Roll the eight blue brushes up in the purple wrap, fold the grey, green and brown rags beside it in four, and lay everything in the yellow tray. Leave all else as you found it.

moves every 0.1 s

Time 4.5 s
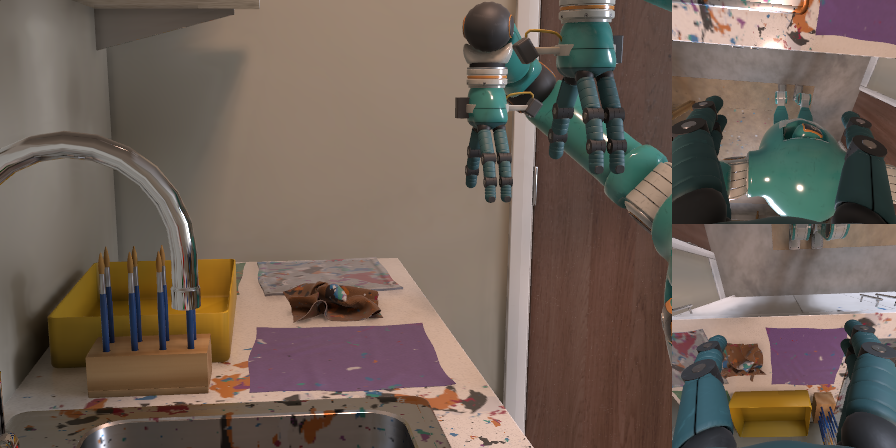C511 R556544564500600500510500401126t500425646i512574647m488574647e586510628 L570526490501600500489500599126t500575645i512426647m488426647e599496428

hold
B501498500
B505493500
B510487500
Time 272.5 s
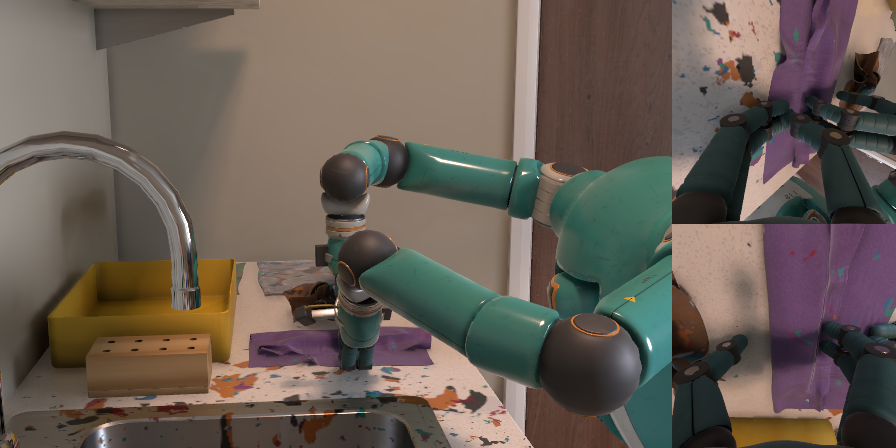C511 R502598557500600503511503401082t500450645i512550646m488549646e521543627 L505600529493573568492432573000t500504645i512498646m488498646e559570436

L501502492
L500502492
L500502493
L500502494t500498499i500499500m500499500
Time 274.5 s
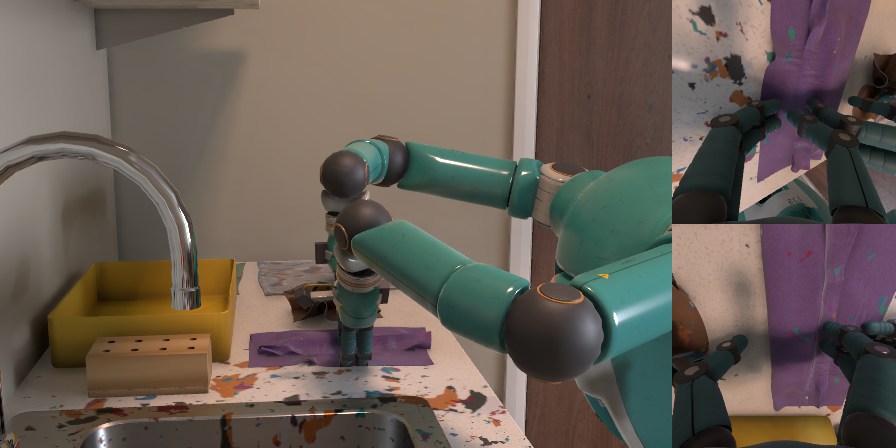C511 R502597557500600502510502401082t500450645i512550646m488549646e521543628 L505599532494585553491447584005t500512645i512490646m488490646e552564442

hold
R500501500
R500502500 Li500498501
Lm500497500
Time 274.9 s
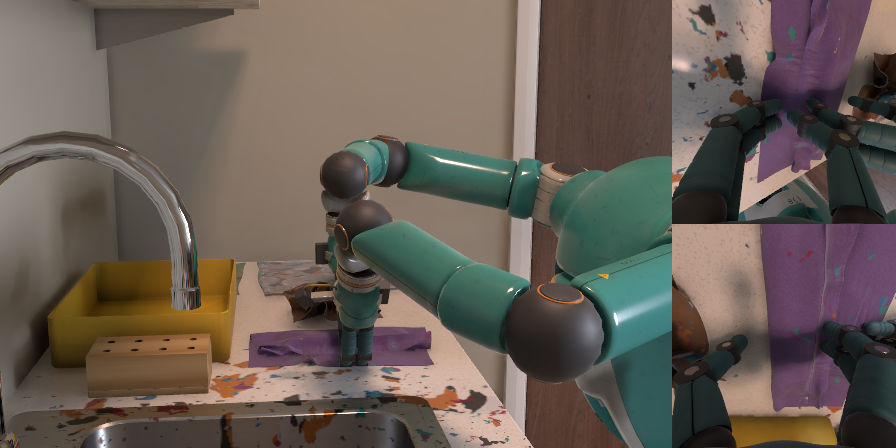C511 R502597557500600502510502401082t500450645i512550646m488549646e521543628 L505599532494585553491447584005t500512645i512490646m488491646e552564442

hold
Lm500497501
hold
Li500497501
L500502499
hold
L500502498m500496502
L500502497i500497502
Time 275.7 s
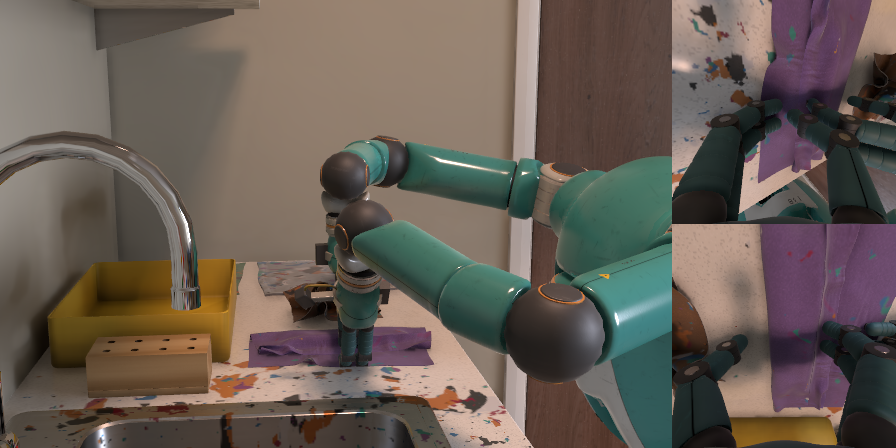C511 R502597557500600502510502401082t500450645i512550646m488549646e521543628 L505599531494585553491447584005t500512645i512490646m488490646e552564442

L500502495i500496502
L501502494
L501503493
L501503492
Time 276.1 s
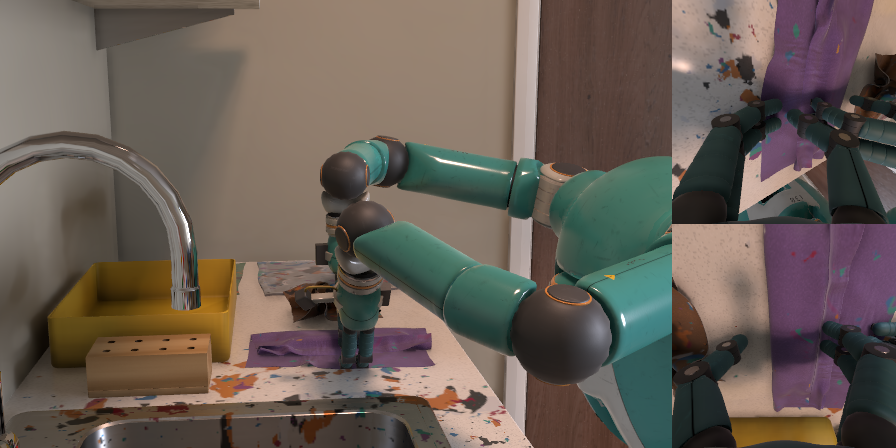C511 R502597557500600502510501401082t500450645i512550646m488549646e521543628 L505599529494585553491447584005t500512645i512490647m488490646e553564441

L501502492m500495502
L501502492
Ri500499501 L501503493i500495501
Rm500500501 L501503493
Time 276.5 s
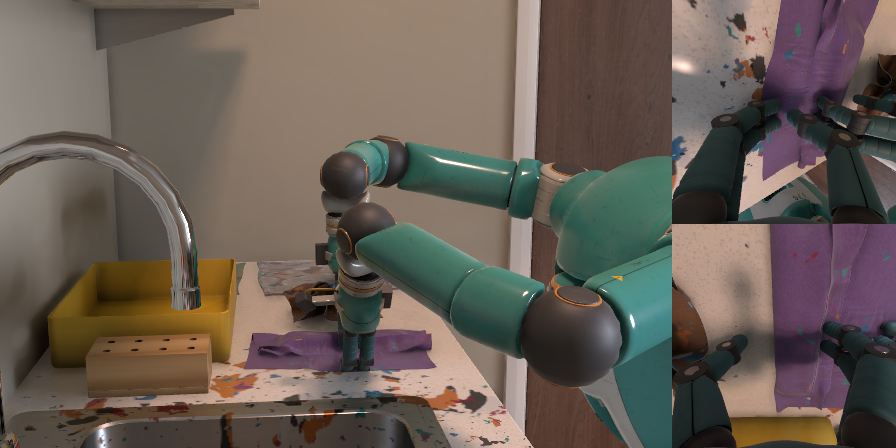C511 R502597557500600501510501401082t500450645i512550646m488549646e521543628 L506599526494585553491447584005t500512645i512490646m488490646e555564439

Lm500494502
hold
Rm500499500 Li500495502
Lm500493502
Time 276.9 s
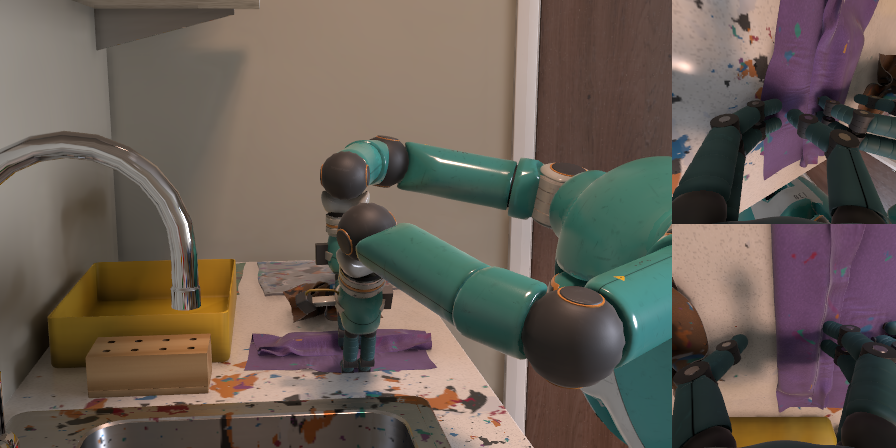C511 R502597557500600501510501401082t500450645i512550647m488550647e521543628 L506599526494585553491447584005t500512645i512490646m488490646e555564438

hold
Rm500499500
Ri500498500 Lm500493502
Li500495502
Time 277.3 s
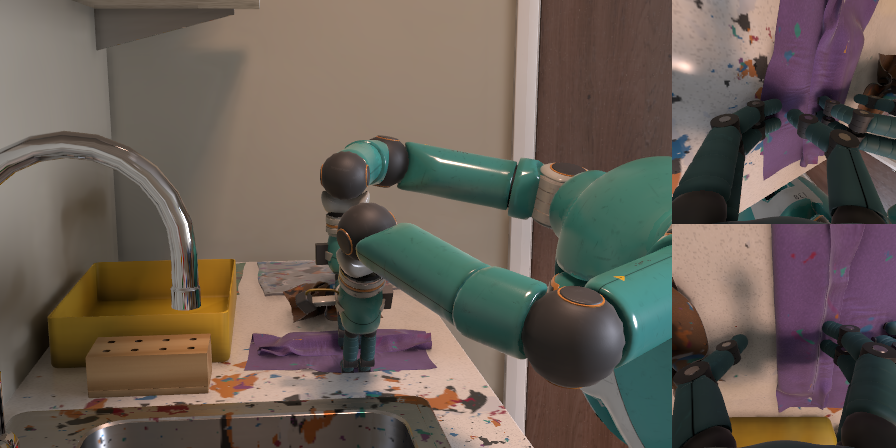C511 R502597557500600501510501401082t500450645i512549647m488549647e521543628 L506599526494585553491447584005t500512645i512489646m488490646e555564438

Rm500498500 Li500494502
Lm500493502
hold
hold
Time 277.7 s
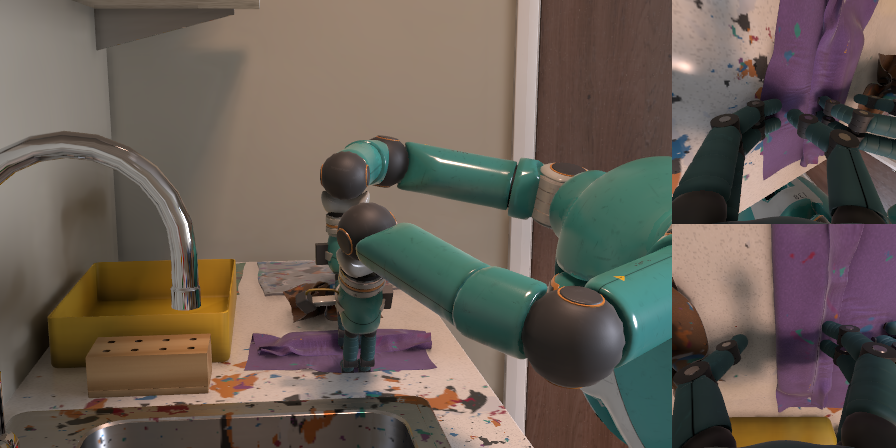C511 R502597557500600501510501401082t500450645i512549647m488549647e521543628 L506599526494585553491447584006t500512645i512489647m488490646e555564438

Lm500493502
hold
hold
L500503497m500492502
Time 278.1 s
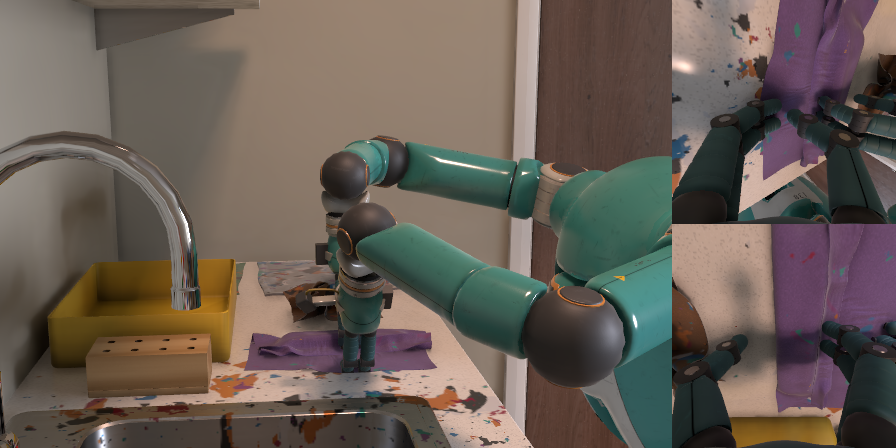C511 R502597557500600501510501401082t500450645i512549647m488549647e521543628 L506599526494585553491447584006t500512645i512489647m488489646e555564438

L500503496
L500503494
L501503493
Rm500499500 L501503492i500494502m500493503
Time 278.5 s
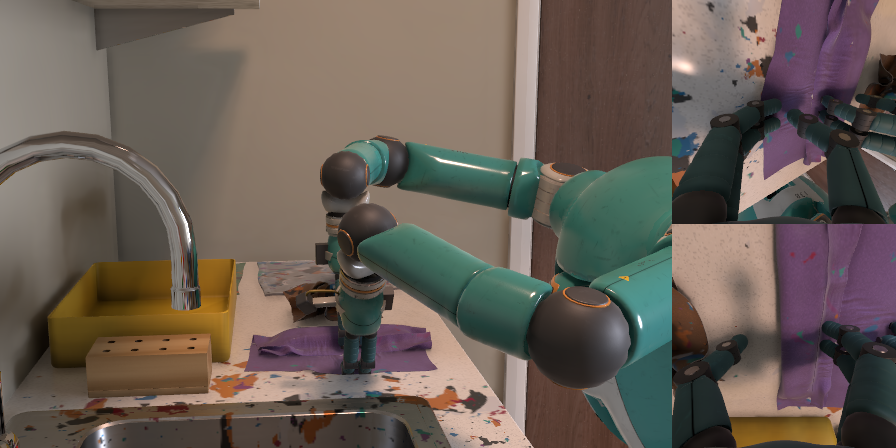C511 R502597557500600501510501401081t500450645i512549647m488549647e521543628 L506599524494585553491447584006t500512645i512489647m488489646e556564437

L501503491
L501503491
L501503491
Rm500500499 L500503492
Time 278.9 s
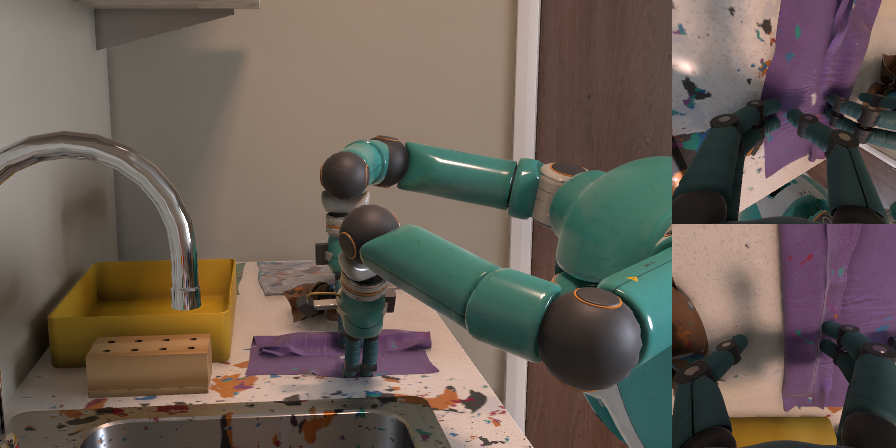C511 R502597557500600501510501401082t500450645i512549647m488549647e521543628 L506599521494585553491447584006t500512645i512489647m488489647e558563435

Rm500500499 L500503492
Ri500499500m500499500 L500503491
Rm500499501 L501503491
L501503493
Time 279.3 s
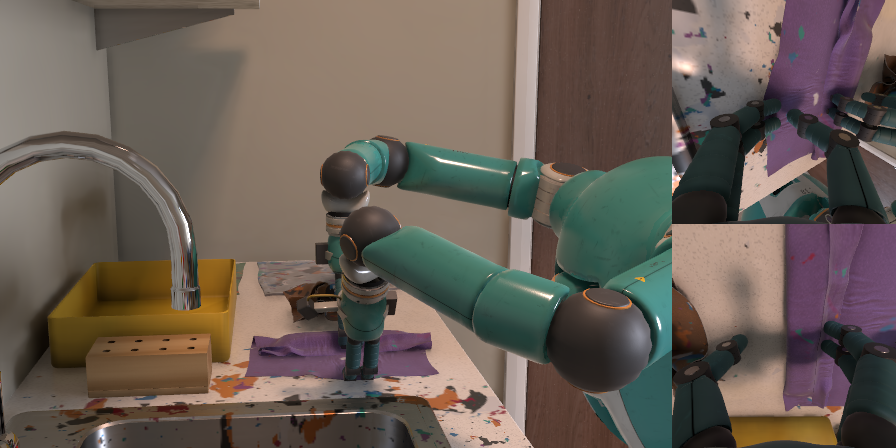C511 R502597557500600501510501401083t500450645i512551646m488550646e521543628 L506599518494585553491447584006t500512645i512489647m488489647e560563434

hold
Ri500497500
Ri500496500m500497500
L500503498
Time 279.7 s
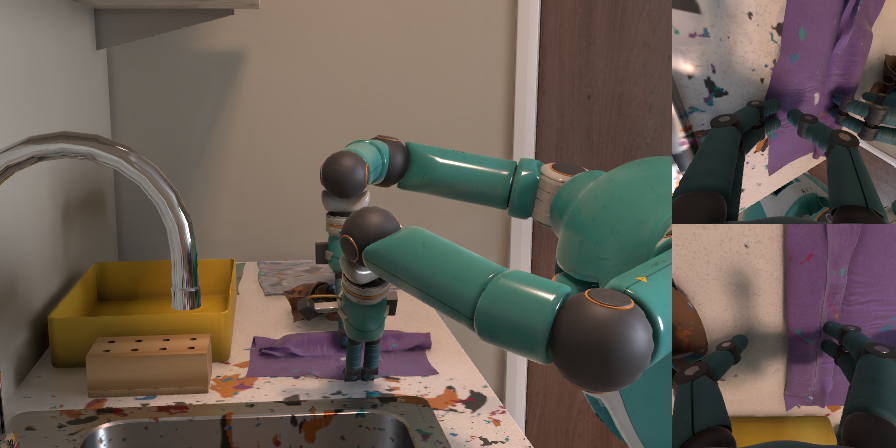C511 R502597557500600501510501401083t500450645i512550646m488550646e521543628 L507599518494585553491447584006t500512645i512489647m488489647e560563434

hold
Ri500496501
Li500495501
Rm500498501
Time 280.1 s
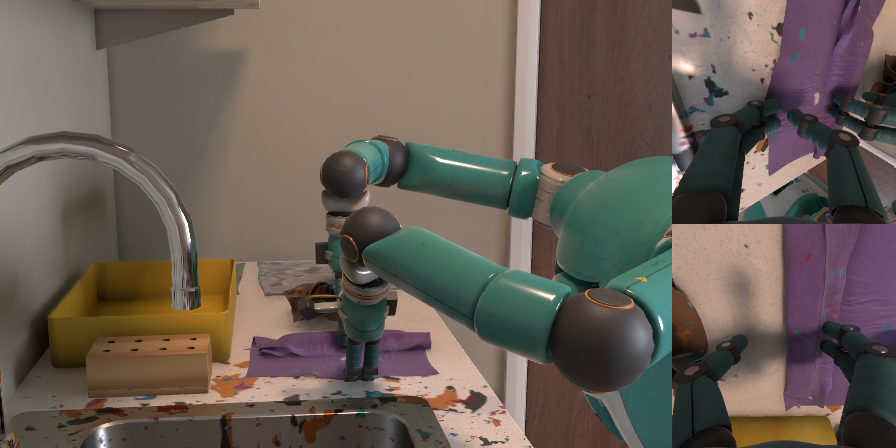C511 R502597557500600501510501401082t500450645i512549647m488549646e521543628 L507599518494585553491447584006t500512645i512489647m488489647e560563434

Lm500492502
Rm500498501
hold
hold
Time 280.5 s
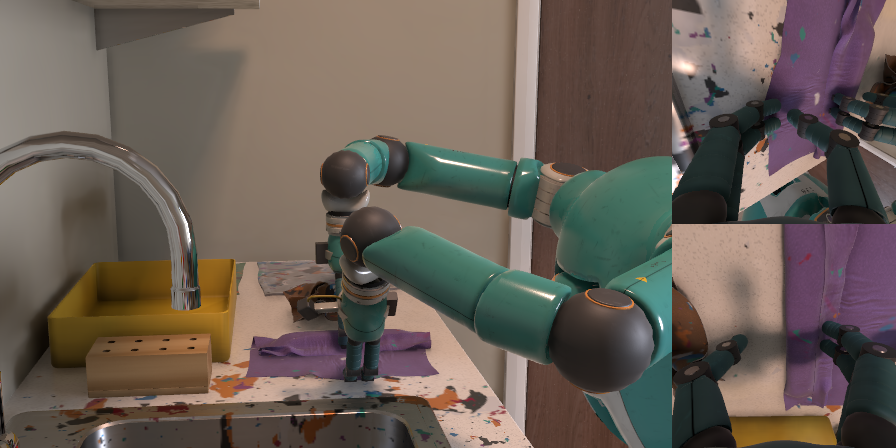C511 R502597557500600501510501401082t500450645i512549647m488549647e521543628 L507599518494585553491447584006t500512645i512489646m488489646e560563434

Ri500496500
Rm500498500
hold
Li500496502
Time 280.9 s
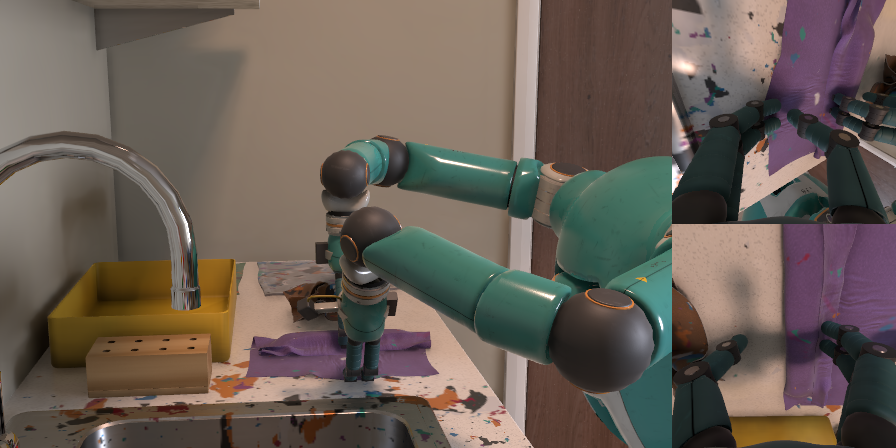C511 R502597557500600501510501401081t500450645i512548646m488549647e521543628 L507599518494585553491447584006t500512645i512489646m488489646e560563434

hold
hold
Ri500498500m500498499
Ri500499501
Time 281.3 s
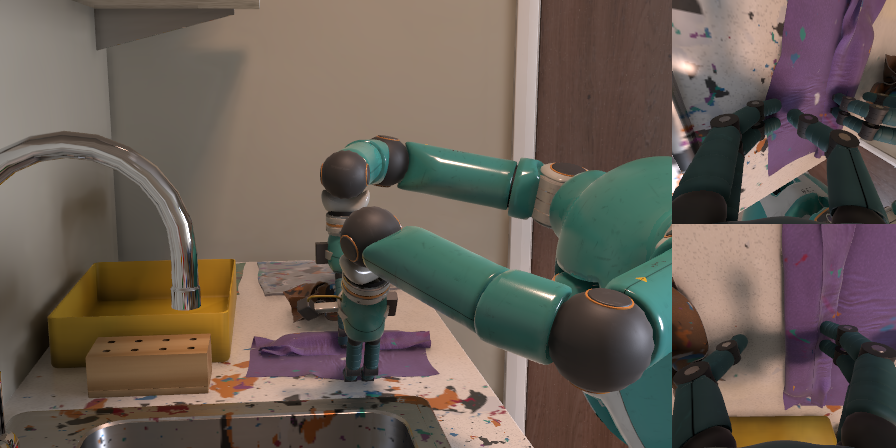C511 R502597557500600501510501401080t500450645i512547646m488548646e521543628 L507599518494585553491447584006t500512645i512489647m488489647e560563434

Rm500499500
hold
Ri500501500
hold
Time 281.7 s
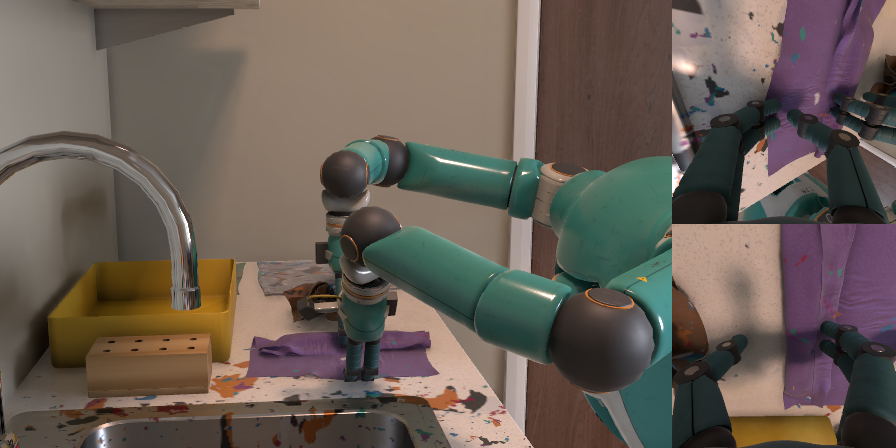C511 R502597557500600501510501401081t500450645i512548647m488549646e521543628 L507599518494585553491447584006t500512645i512489647m488489647e560563434

hold
hold
hold
R500502497t500503500i500498500m500497501
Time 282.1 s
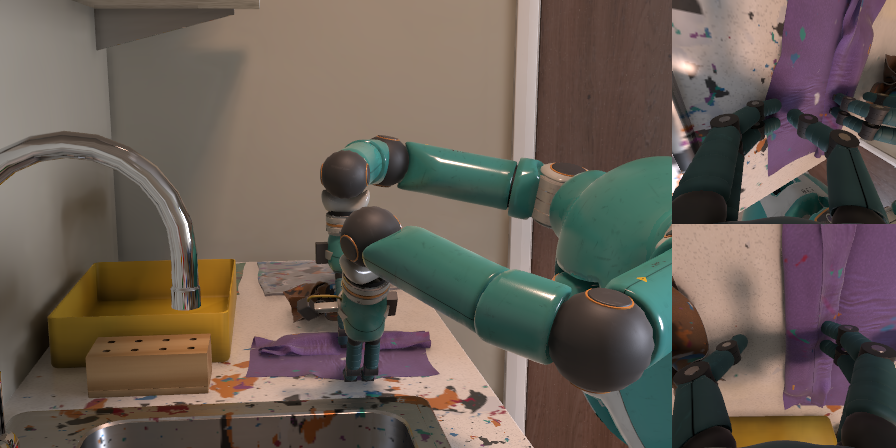C511 R502597557500600501510501401081t500450645i512548647m488549646e521543628 L507599518494585553491447584006t500512645i512489647m488489647e560563434

R500502494t500504500m500496501
R500502493t500507500i500495500m500494500
R500503494t500506500
R500502496t500507500i500494500m500493500
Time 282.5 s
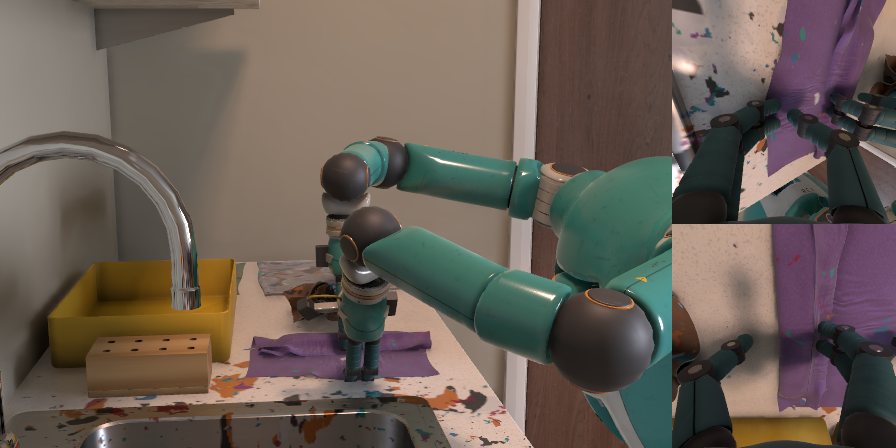C511 R502598554500600501510501401070t500457645i512544647m488544646e520543625 L507599518494585553491447584006t500512645i512489647m488489647e560563434

R500502496t500503500m500496500
R500502496t500502500i500498500
R500502496499500500500t500502500i500497500m500497500
R500502497i500498500m500498500
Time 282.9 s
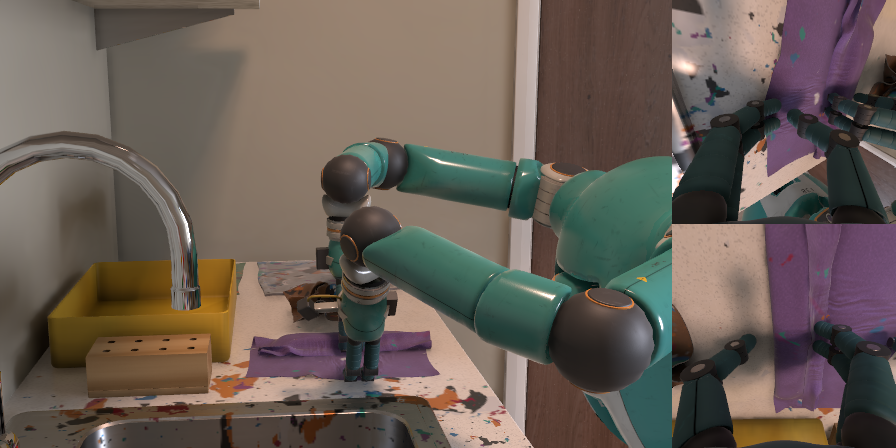C511 R503598552500600500510500401063t500460645i512540647m488540646e520543624 L507599518494585553491447584006t500512645i512489647m488489647e560563434

R500501497t500506499i500495499m500496500
R500500497t500501500i500499500m500499500 Li500496501
R500500497t500504500i500497500m500497500
R500500498t500502500i500497500m500497500
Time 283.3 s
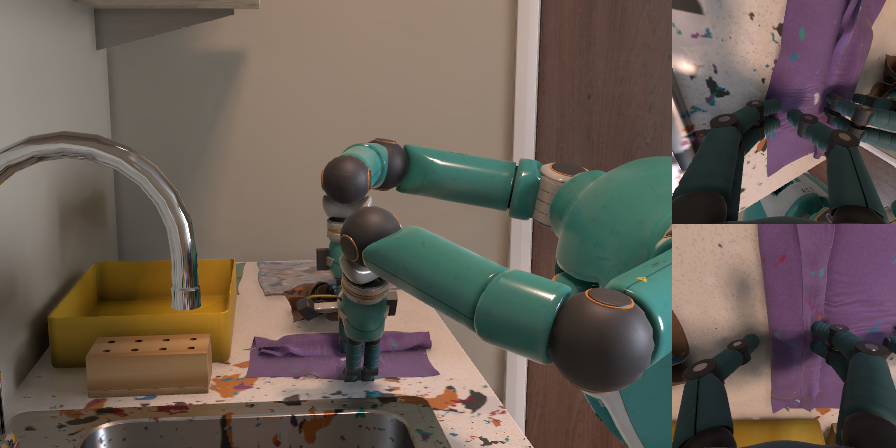C511 R503598551500600500510500401056t500464645i512537647m488537646e520544623 L506599518494585553491447584006t500512645i512489647m488489647e560563434

R500501498i500498500m500498500
R500501497t500506500i500496500m500495500
R500500497t500504500i500495500
R500500497t500503500i500495500m500495500 Li500497501
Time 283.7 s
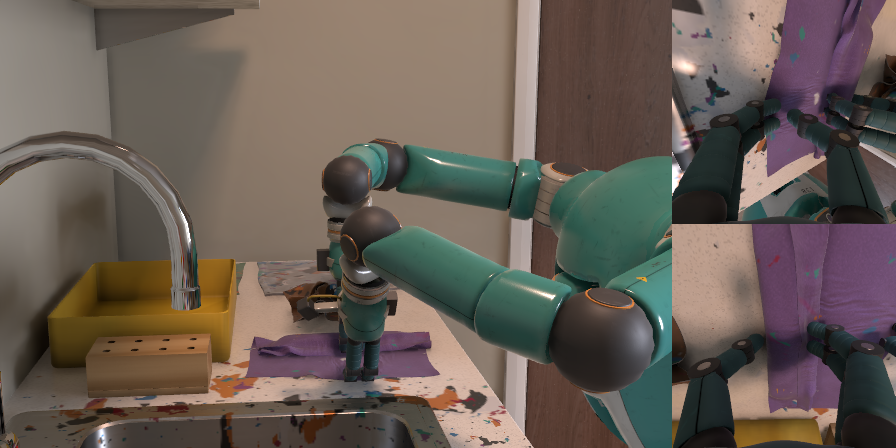C511 R503598550500600500510500401047t500469645i512532646m488533646e520544622 L506599518494585553491447584006t500512645i512489647m488489647e560563434

R500501498t500503500i500495500m500495500 Lm500493502
R500501498i500495500m500496500e500498498 Lm500493503
R500501497t500504500i500495500m500496500e500498498
R500501497499500500500i500496500m500496500e500498498
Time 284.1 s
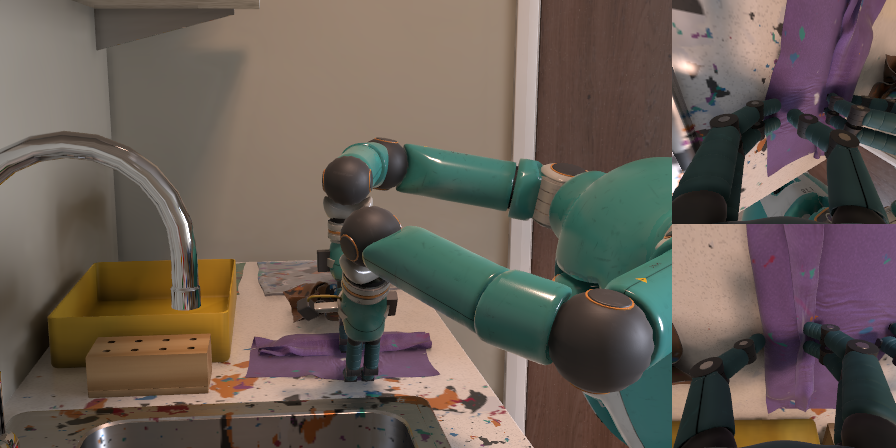C511 R503598549500600500510500401041t500471645i512528647m488529646e520543621 L507599518494585553491447584006t500512645i512489647m488489647e560563434

R500500498t500501500i500499500m500500501
Rt500505499i500497499m500498500 Lm500493502
R500501499t500507499i500496499m500496499 Li500498501m500494502
hold
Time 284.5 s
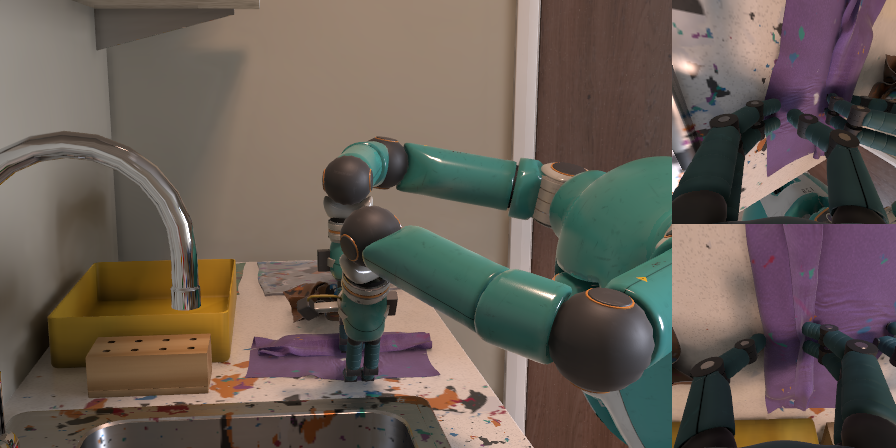C511 R503598549500600499510499401039t500472645i512527646m488528647e520543621 L507599518494585553491447584006t500512645i512488647m488489647e560563434

hold
Ri500496499m500496499
Li500498501
L500502499t500503501i500495501m500490502
